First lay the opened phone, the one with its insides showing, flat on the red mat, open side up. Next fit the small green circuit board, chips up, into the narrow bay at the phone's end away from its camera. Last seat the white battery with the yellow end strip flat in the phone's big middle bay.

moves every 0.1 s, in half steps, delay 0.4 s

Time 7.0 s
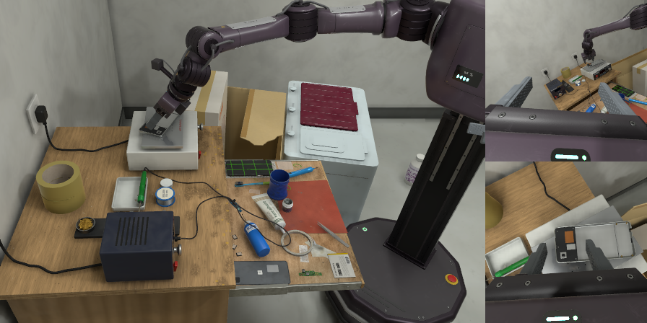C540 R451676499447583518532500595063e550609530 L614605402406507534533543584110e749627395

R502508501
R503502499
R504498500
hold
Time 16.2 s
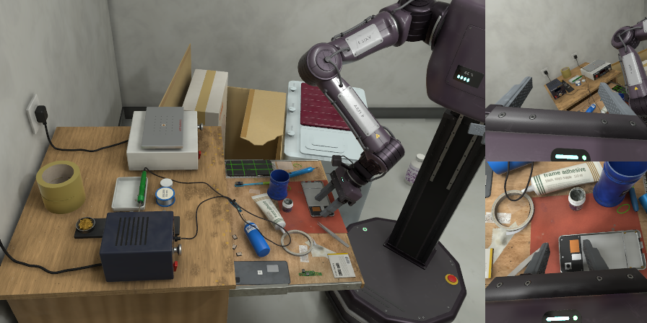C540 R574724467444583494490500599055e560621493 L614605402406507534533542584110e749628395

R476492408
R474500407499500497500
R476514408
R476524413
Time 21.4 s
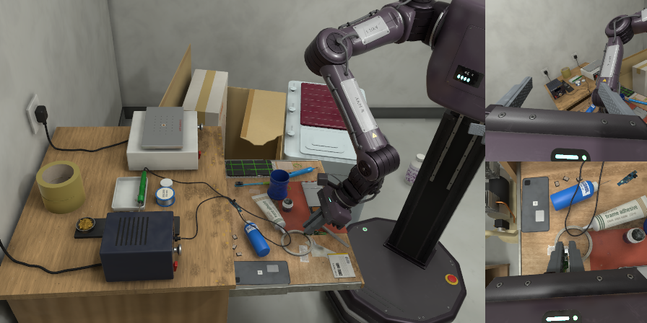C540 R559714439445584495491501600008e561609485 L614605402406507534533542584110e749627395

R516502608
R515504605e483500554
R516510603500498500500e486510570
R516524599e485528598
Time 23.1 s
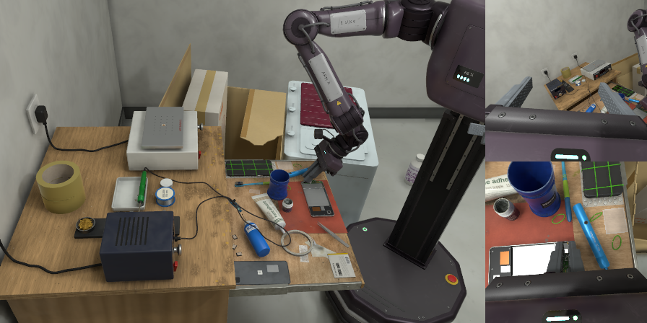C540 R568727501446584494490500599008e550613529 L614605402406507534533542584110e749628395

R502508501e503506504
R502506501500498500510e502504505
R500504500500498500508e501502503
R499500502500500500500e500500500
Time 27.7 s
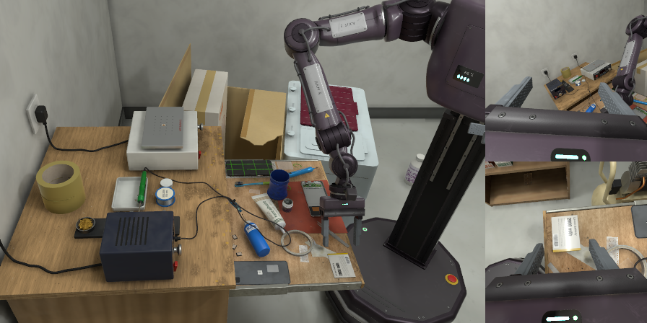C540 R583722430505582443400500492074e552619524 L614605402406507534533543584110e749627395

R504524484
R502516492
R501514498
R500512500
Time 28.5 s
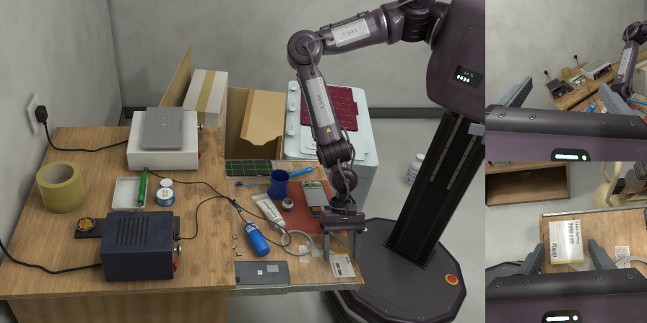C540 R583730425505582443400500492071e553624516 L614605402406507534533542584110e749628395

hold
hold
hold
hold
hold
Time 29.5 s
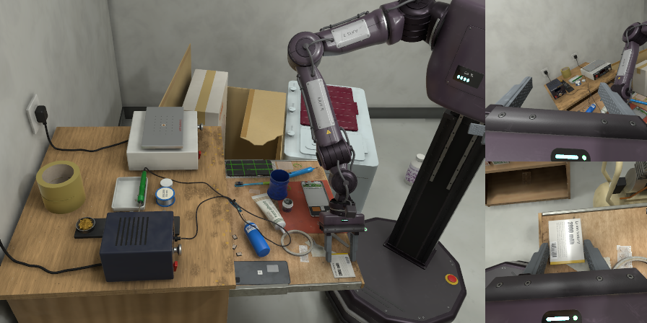C540 R583731424505582444400500492057e554625516 L614605402406507534533542584110e749628395

R499476502
R500486500
hold
R501498503
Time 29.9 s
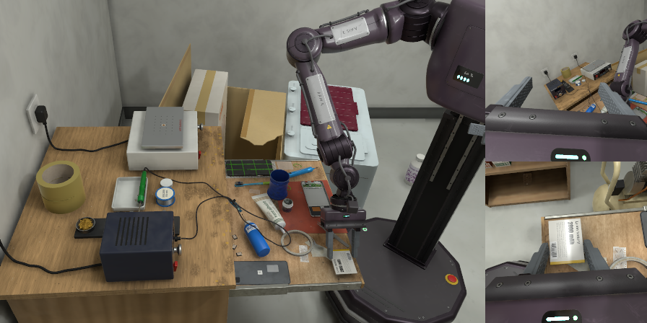C540 R583726424505582444400500492057e553622517 L614605402406507534533542584110e749628395

hold
hold
R501490512
R499478524
R494466546502500501500
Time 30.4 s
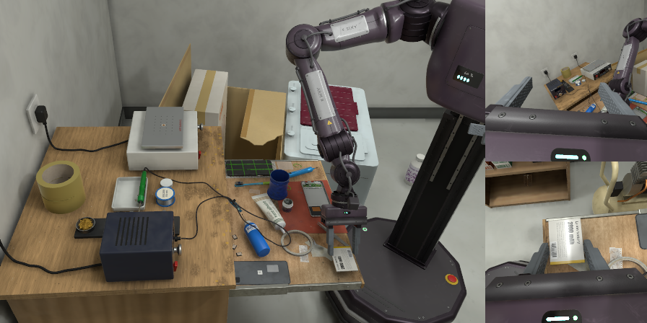C540 R583724424505582444400500492057e552621518 L614605402406507534533542584110e749628395

R491460570
R488466591503500499500
R489474603503498499500
R490484605504498500500
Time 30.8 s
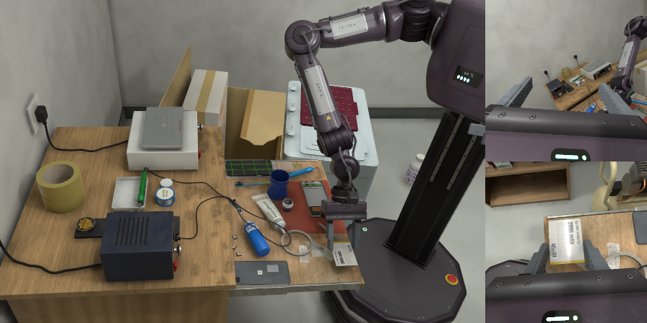C540 R583721428505583444400500492057e552619521 L614605402406507534533542584110e749628395

R488492604
R487500606503498499500
R488508609504498500500
R488520604
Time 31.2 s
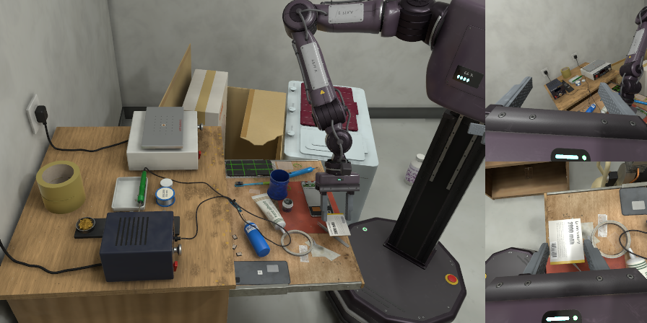C540 R580714449505584446400500491057e552612541 L614605402406507534533543584110e749628395

R488532595502500501500
R492544575
R494550551503500499500
R497540532
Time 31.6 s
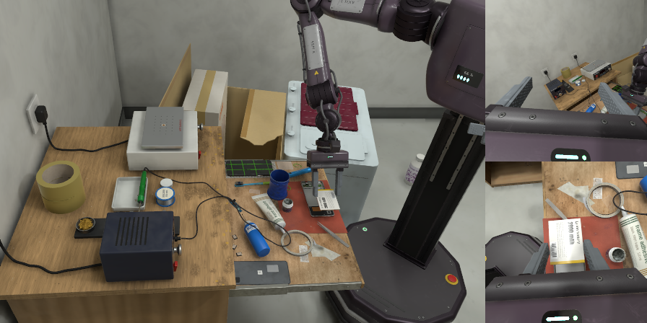C540 R577715472505585448400500490057e559607563 L614605402406507534533543584110e749628395

R500524518
R502510510
hold
hold
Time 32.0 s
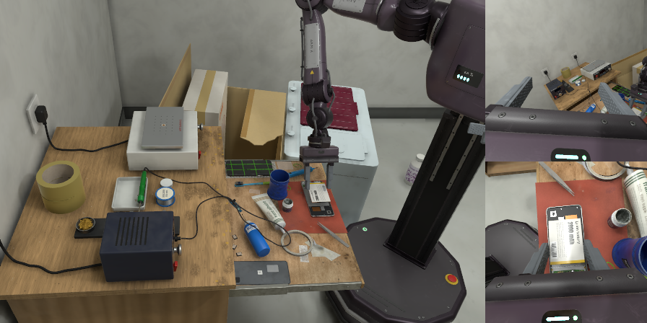C540 R575725487506586449401501490057e564606570 L614605402406507534533543584110e749628394

hold
hold
hold
hold
R503500499
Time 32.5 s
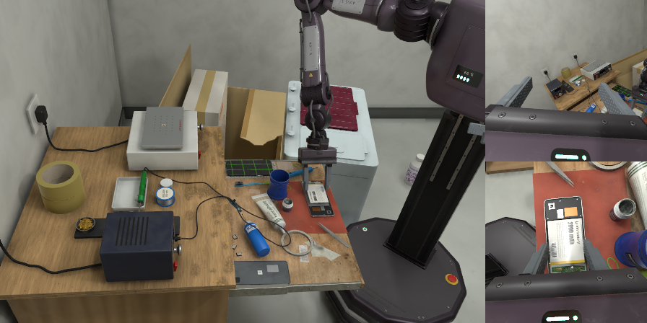C540 R575727489505586450400501490057e563606569 L614605402406507534533542584110e749628394

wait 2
R502498501
hold
R502500501499500502500
R502504501497500501500
R502508501497500501500
R502508501
R503506499
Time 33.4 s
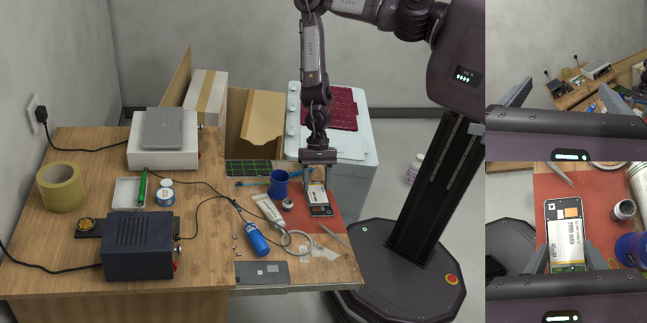C540 R575727489506586450400501490057e563607569 L614605402406507534533542584110e749628395

R501504498
R501502498
R502500496e502504501
hold
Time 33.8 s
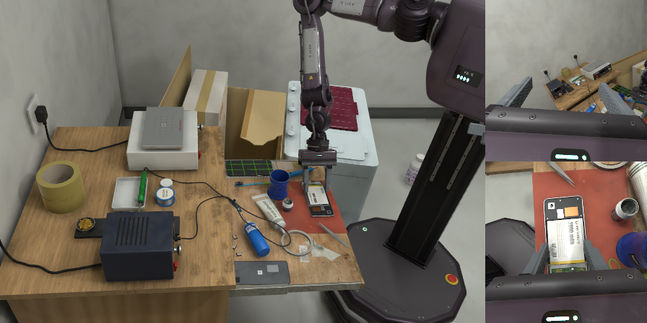C540 R575729489505586448400500490057e562607568 L614605402406507534533542584110e749628395

hold
R501498498500500500510
R502500501500500500506
hold
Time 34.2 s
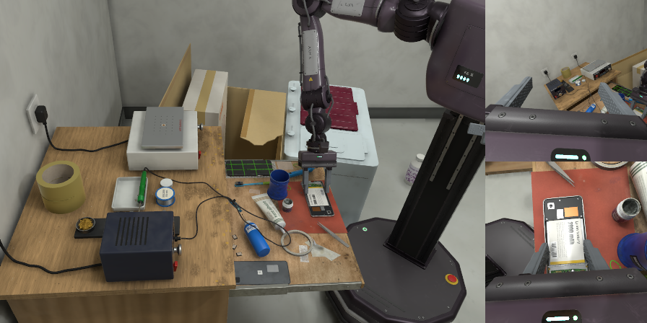C540 R575729488505586448400500490057e562608567 L614605402406507534533542584110e749628395

hold
hold
hold
hold
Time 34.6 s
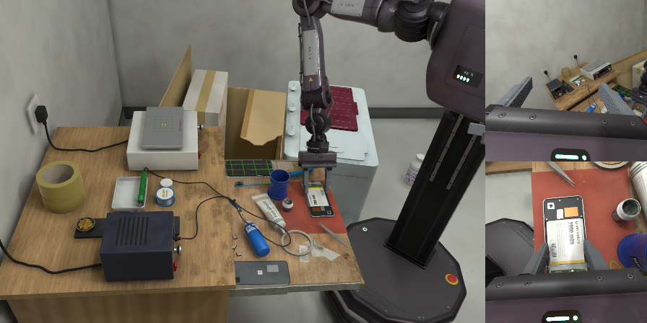C540 R575730488505586448400500490057e562609567 L614605402406507534533542584110e749628395

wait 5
R501486503
R501470503500500500540
R502446505500500500540
R501424507500500500540
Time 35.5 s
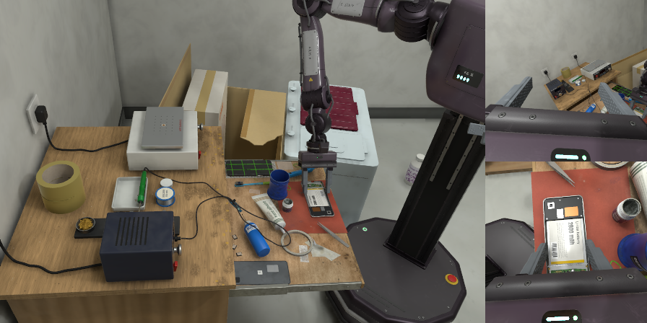C540 R575730488505586448400500490063e562609567 L614605402406507534533542584110e749628395

R501414512500500500540
R502418514500498500530
R501440512
R499464506
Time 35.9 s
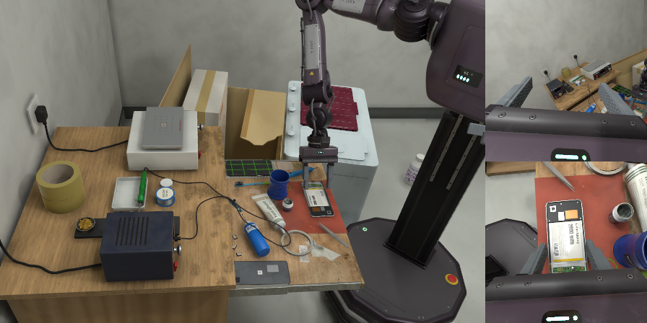C540 R575723488505586448400500490065e565605572 L613605402406507534533542584110e749628395

R499484502
hold
hold
hold
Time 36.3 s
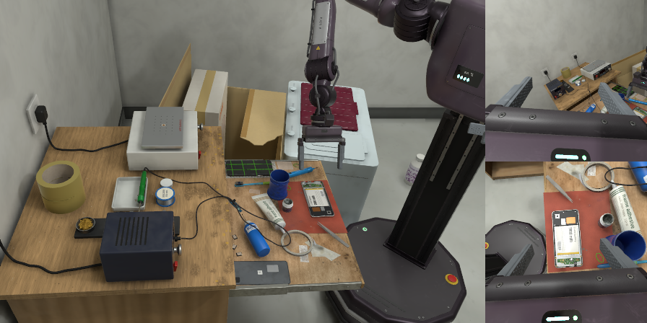C540 R575706491505586449401499490110e576596583 L614605402406507534533543584110e749628395

hold
hold
hold
hold
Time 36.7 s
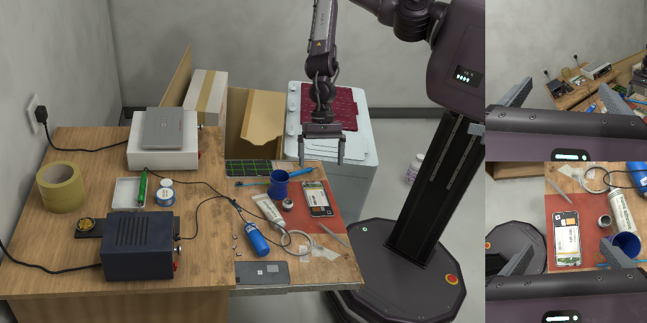C540 R575704491505586449401500489110e577595584 L614605402406507534533542584110e749628394

hold
hold
hold
hold
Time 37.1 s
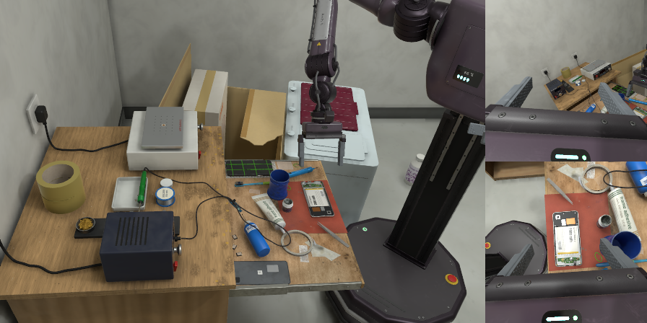C540 R575704491505586449401500489110e577595584 L614605402406507534533543584110e749628394

hold
hold
hold
hold
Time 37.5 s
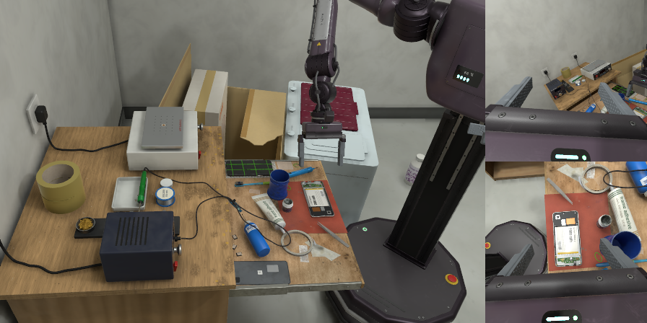C540 R575704491505586449401500489110e577595584 L614605402406507534533542584110e749628394

done
